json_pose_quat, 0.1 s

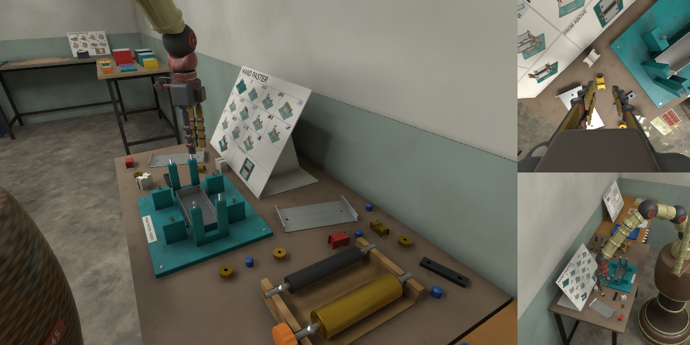R 341 547 97, 0 -1 -100, -27 -96 1, 36. Base. Camera 484 -253 433, 5 87 -49, 100 -7 -3
{"arm": {"position": [0.341, 0.547, 0.097], "rotation": [0.006, 0.990, -0.138, 0.002], "gripper": 0.036}, "base": [0.000, 0.000, 0.000]}

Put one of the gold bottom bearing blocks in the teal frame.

{"arm": {"position": [0.341, 0.556, 0.075], "rotation": [-0.003, 0.994, -0.108, 0.003]}}
